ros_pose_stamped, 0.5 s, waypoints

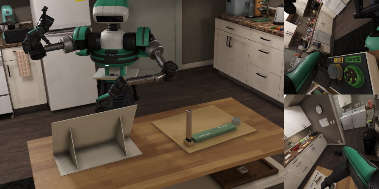R 558 -233 541, 68 51 -53, 59 -80 -2, 96, tips 15 -12 123, 21 106 124, 4 106 125, -13 107 122, -28 104 102. L 444 37 111, 32 -16 -94, 42 91 -1, 33, tips 14 -12 125, 15 -76 126, 6 -45 63, -10 -43 56, -22 -41 51. Base. Camera 2175 525 983, -91 -14 -39, -13 99 -4
right_pose: {position: {x: 0.5576, y: -0.2328, z: 0.5408}, orientation: {x: -0.832, y: -0.269, z: -0.457, w: 0.160}}
right_gripper: {position: 0.0960}
right_thumb: {thumb_x: 0.0149, thumb_y: -0.0121, thumb_z: 0.1231}
right_index: {index_x: 0.0211, index_y: 0.1057, index_z: 0.1242}
right_middle: {middle_x: 0.0040, middle_y: 0.1063, middle_z: 0.1253}
right_ring: {ring_x: -0.0125, ring_y: 0.1067, ring_z: 0.1216}
right_little: {little_x: -0.0281, little_y: 0.1044, little_z: 0.1022}
left_pose: {position: {x: 0.4440, y: 0.0365, z: 0.1109}, orientation: {x: 0.211, y: 0.961, z: -0.044, w: 0.174}}
left_gripper: {position: 0.0331}
left_thumb: {thumb_x: 0.0143, thumb_y: -0.0120, thumb_z: 0.1248}
left_index: {index_x: 0.0150, index_y: -0.0756, index_z: 0.1257}
left_middle: {middle_x: 0.0064, middle_y: -0.0448, middle_z: 0.0629}
left_ring: {ring_x: -0.0099, ring_y: -0.0429, ring_z: 0.0560}
left_little: {little_x: -0.0216, little_y: -0.0415, little_z: 0.0510}
base: {forward: 0.0000, left: 0.0000, turn_left: 0.000}

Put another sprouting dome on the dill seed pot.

right_pose: {position: {x: 0.5576, y: -0.2328, z: 0.5407}, orientation: {x: -0.832, y: -0.268, z: -0.458, w: 0.160}}
right_index: {index_x: 0.0211, index_y: 0.1056, index_z: 0.1243}
right_ring: {ring_x: -0.0126, ring_y: 0.1067, ring_z: 0.1216}
left_pose: {position: {x: 0.4438, y: 0.0360, z: 0.1117}, orientation: {x: 0.211, y: 0.961, z: -0.044, w: 0.174}}
left_gripper: {position: 0.0404}
left_thumb: {thumb_x: 0.0142, thumb_y: -0.0058, thumb_z: 0.1248}
left_index: {index_x: 0.0149, index_y: -0.0829, index_z: 0.1257}
left_middle: {middle_x: 0.0065, middle_y: -0.0443, middle_z: 0.0649}
left_ring: {ring_x: -0.0099, ring_y: -0.0425, ring_z: 0.0579}
left_little: {little_x: -0.0210, little_y: -0.0406, little_z: 0.0517}
